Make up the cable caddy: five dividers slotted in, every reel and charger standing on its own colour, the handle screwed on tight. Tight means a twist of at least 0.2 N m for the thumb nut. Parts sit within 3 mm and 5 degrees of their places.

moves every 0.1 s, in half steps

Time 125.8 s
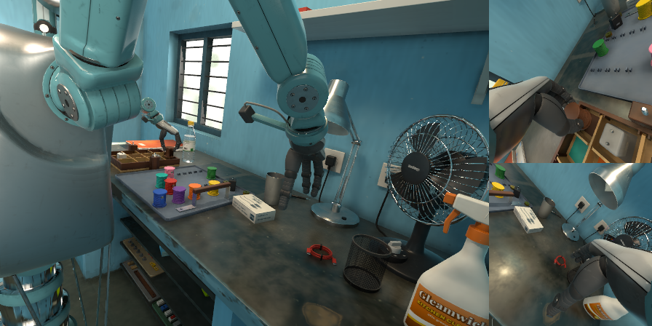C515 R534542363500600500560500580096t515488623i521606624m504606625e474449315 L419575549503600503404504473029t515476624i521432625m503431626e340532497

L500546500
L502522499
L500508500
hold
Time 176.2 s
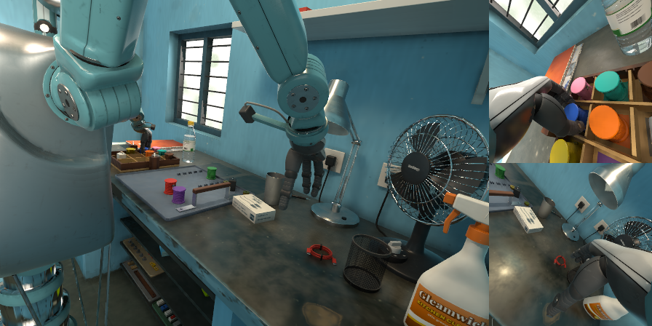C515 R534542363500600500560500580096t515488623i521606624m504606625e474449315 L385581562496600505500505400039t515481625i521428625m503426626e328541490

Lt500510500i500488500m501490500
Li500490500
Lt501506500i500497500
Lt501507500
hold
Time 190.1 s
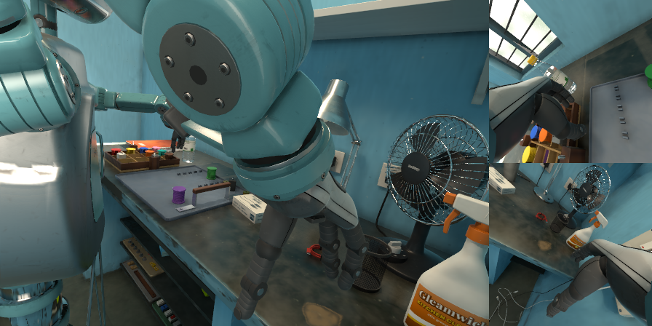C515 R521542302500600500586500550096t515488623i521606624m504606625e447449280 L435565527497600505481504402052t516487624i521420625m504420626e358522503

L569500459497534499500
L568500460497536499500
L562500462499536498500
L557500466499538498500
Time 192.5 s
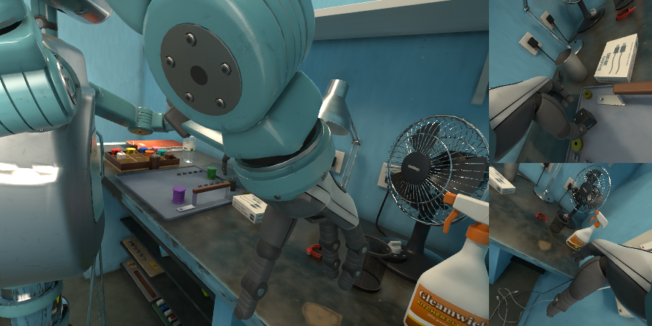C515 R521542302500600500586500550096t515488623i521606624m504606625e447449280 L501574489500600500400500502052t516487624i521420625m504420626e406536494

L498498501500500500500
hold
hold
L500520500500498500500t499497500i500503500m500503500
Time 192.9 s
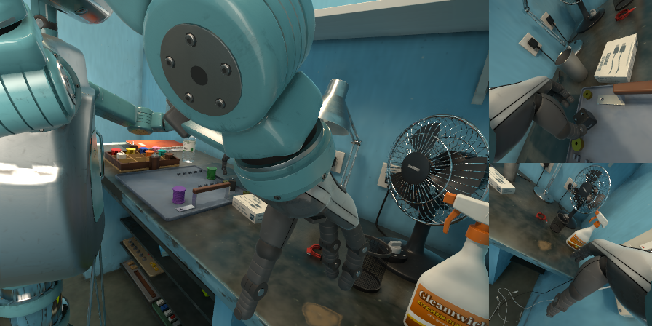C515 R521542302500600500586500550096t515488623i521606624m504606625e447449280 L501574489500600500400500502052t516487624i521420625m504420626e406536494

L500538500500496500500t499495500i500505500m500505500
L498540501i500505500m500505500
L498528501t500496500i500505500m500505500
L500514500t500496500i500505500m500505500
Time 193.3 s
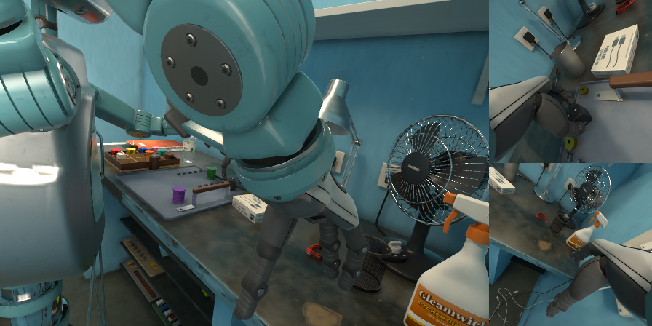C515 R521542302500600500586500550096t515488623i521606624m504606625e447449280 L501581489500600500400500500041t515482624i521426625m504426625e405539493

Lt500496500i500505500m500505500
Lt500496500i500505500m500505500
Lt500496500i500505500m500505500
Lt500496500i500505500m500505500
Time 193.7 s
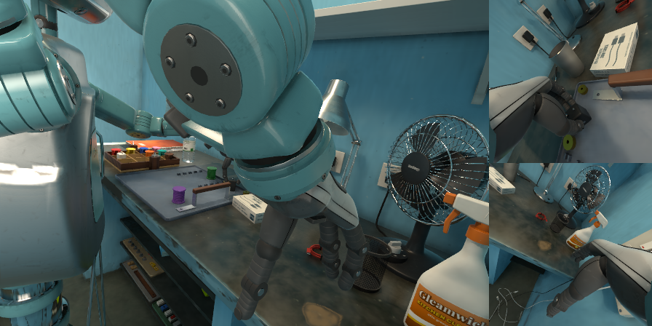C515 R521542302500600500586500550096t515488623i521606624m504606625e447449280 L501582489500600500400500500030t515477624i521432625m504432626e405539493

Lt500496500i500505500m500505500
Lt500501500i500501500m500501500
Lt501490498i500505498m500503498
Lt502479494i499511496m500506497
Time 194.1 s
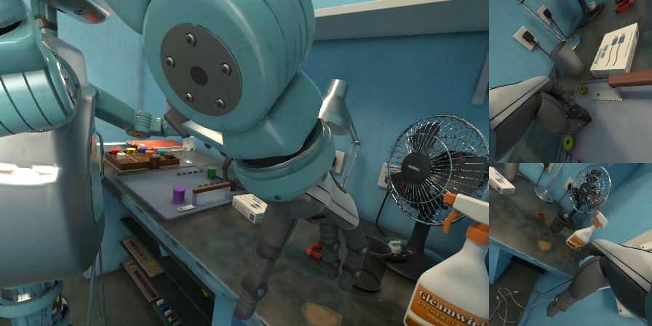C515 R521542302500600500586500550096t515488623i521606624m504606625e447449280 L501582489500600500400500500027t515477624i521435625m504435626e405539493

L500494500t503472491i499516495m500509497
L500470500i499516495m500509497
L499440503500498500500i499517494m500510496
L492414508500494500500t502474492e499460518
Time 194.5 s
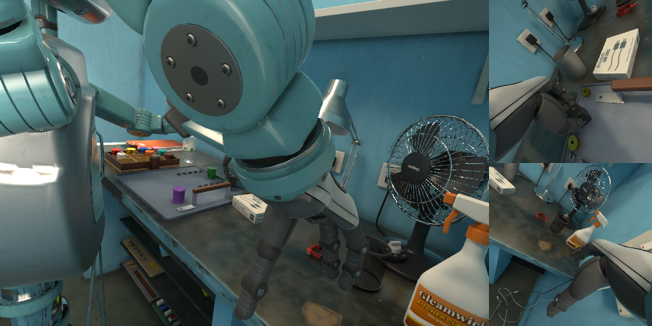C515 R521542302500600500586500550096t515488623i521606624m504606625e447449280 L501576489500600500400500500024t516474624i521435625m504435625e405537494

L482402519500490500500
L463414540500486500500
L443438560498484501500
L432466573498484501500
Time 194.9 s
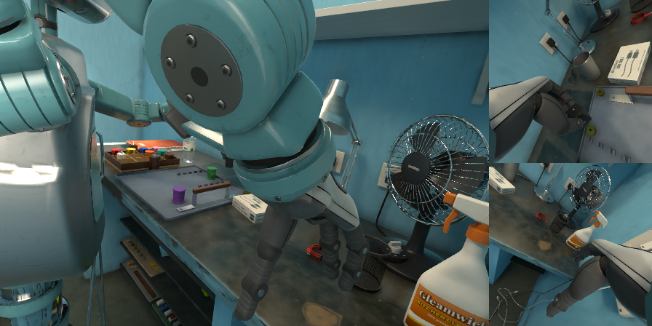C515 R521542302500600500586500550096t515488623i521606624m504606625e447449280 L493558497500600500400500490024t516474624i520435625m504435625e400529499

L425486578500482500500
L420496576500480500500
L416500572500480500500
L411500565501480502500
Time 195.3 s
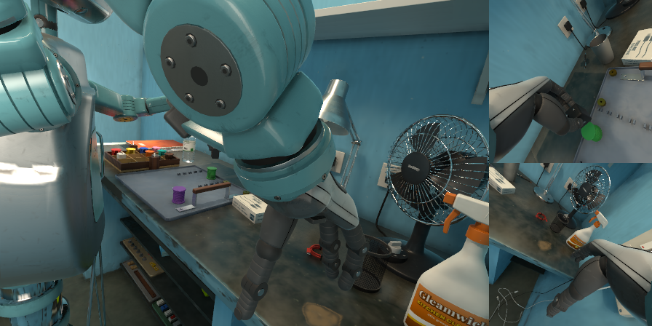C515 R521542302500600500586500550096t515488623i521606624m504606625e447449280 L476556513501600500403501476024t516474624i520435625m504435625e383527504

L405500557501478502500
L400500546500478500500t501474491m501509497e399464504
L396500537498478501500
L392500527498478501500
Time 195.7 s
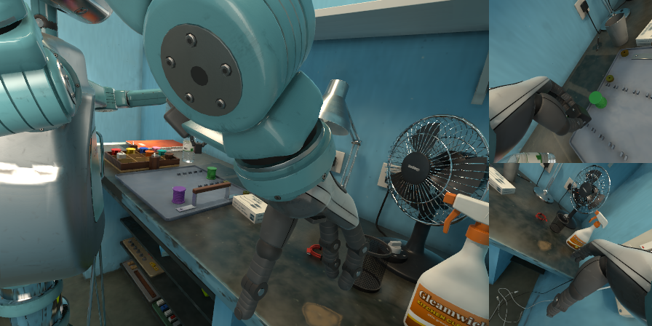C515 R521542302500600500586500550096t515488623i521606624m504606625e447449280 L455556523500600500408500461024t515474624i520435625m504435625e362520504

L391500519500478500500
L390500513500478500500
L389500507498480501500
L388500503498480501500
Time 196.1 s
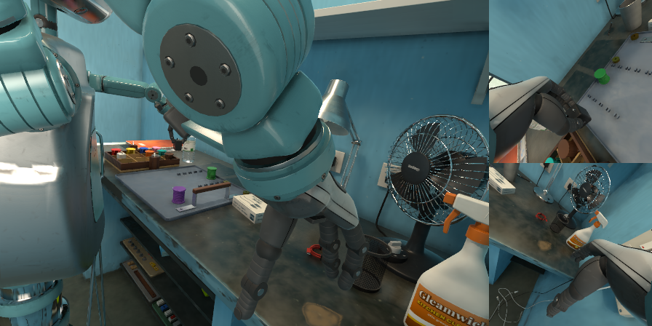C515 R521542302500600500586500550096t515488623i521606624m504606625e447449280 L432557526501600500415501447024t515474624i520435625m504435625e340503498

L388500503501480502500e426406441
L388502503501482502500e437420436
L390508502498482501500
L400532502498484501500
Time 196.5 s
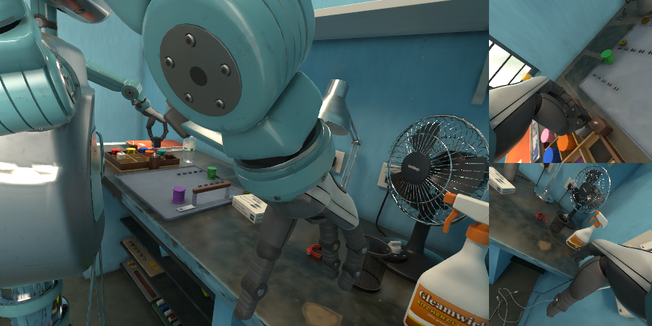C515 R521542302500600500586500550096t515488623i521606624m504606625e447449280 L408557526500600500423500436024t515474624i520435625m504435625e326485484

L418558503500486500500
L450582500500490500500
L478592501499492503500
L494580501
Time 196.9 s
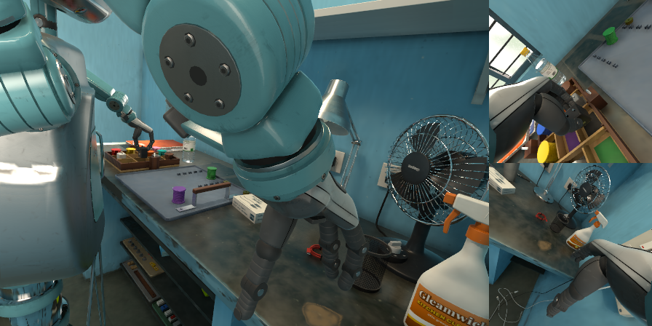C515 R521542302500600500586500550096t515488623i521606624m504606625e447449280 L396573526500600500429500430024t515474624i520435625m504435625e323486483

L498556501
L499528498
hold
hold
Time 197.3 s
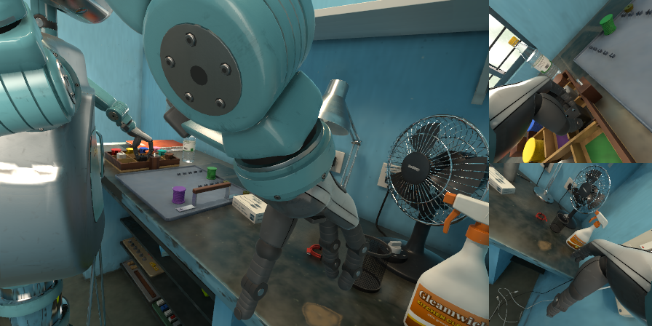C515 R521542302500600500586500550096t515488623i521606624m504606625e447449280 L396580526499600500429499429024t515474624i520435625m504435625e324491485

hold
Lt501487497i500509498m500505498
Lt499500500i500501500m500501500
Lt500501500i500499500m500499500
Lt500501500i500498500m500498500
Lt500501500i500498500m500498500
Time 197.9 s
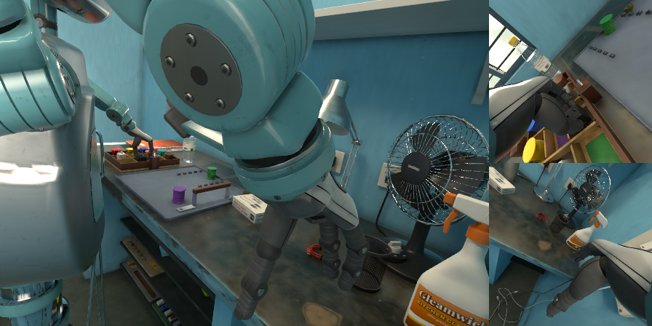C515 R521542302500600500586500550096t515488623i521606624m504606625e447449280 L396580526499600500429499429029t514477624i520433625m504433626e324491485

Lt500502500i500497500m500497500
Lt501507500i500492500m500491500
Lt501505500
hold
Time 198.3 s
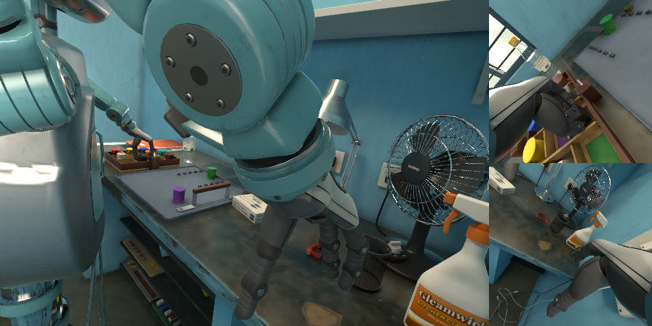C515 R521542302500600500586500550096t515488623i521606624m504606625e447449280 L396580526499600500429499429041t515482624i520426625m504425626e324491485

hold
Li501499500
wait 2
Li500499500m500500499
L503486501
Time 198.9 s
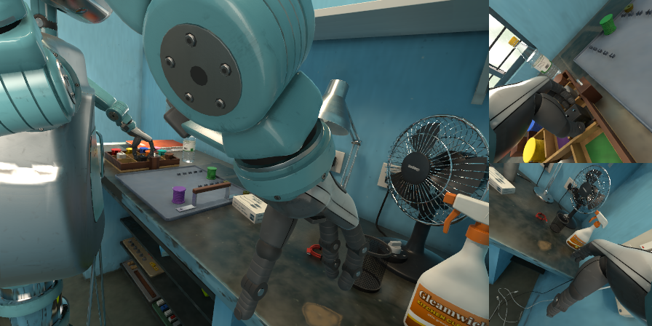C515 R521542302500600500586500550096t515488623i521606624m504606625e447449280 L396580526499600500429499429043t515482624i521425625m504424625e324491485

L506460499
L525442498502504499500
L554440494500508500500e507498506
L582456488499516498500m500500501
